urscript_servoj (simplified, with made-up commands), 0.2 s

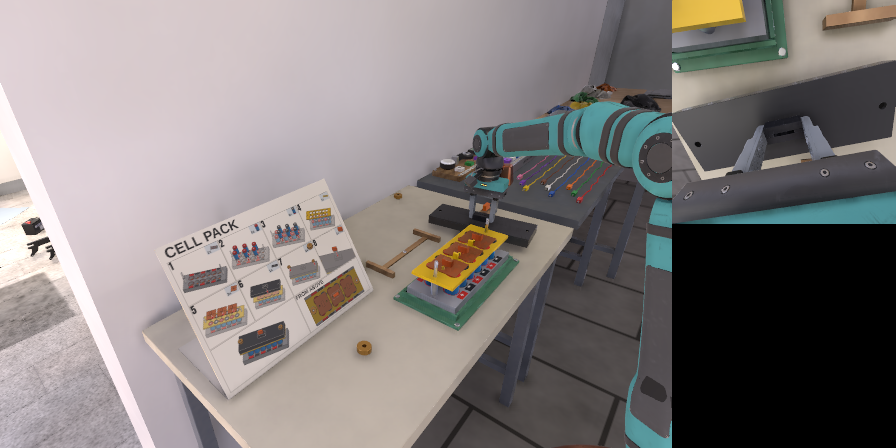R joints 30 10 98 0 72 46, 659 -339 61, 0 1 -100, 97 25 0, 48. Base. Camera 93 638 605, 71 -53 -46, -62 -78 -5
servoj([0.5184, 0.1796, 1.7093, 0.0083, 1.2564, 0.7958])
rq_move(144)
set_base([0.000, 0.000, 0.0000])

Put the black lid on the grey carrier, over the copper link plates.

servoj([0.5075, 0.1438, 1.6377, 0.0107, 1.3653, 0.5584])
rq_move(168)
set_base([0.000, 0.000, 0.0004])
